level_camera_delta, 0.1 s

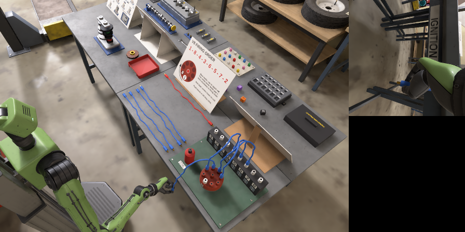R -8 1431 503, 74 65 -19, 22 4 97, 1, tips 16 36 123, 16 61 124, 7 43 66, -10 41 58. Base. Camera 2113, 0 81 58, 100 0 0

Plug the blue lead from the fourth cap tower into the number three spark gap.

R500490500500499499499t505534482i507466481m500500498r500501498 B500500500
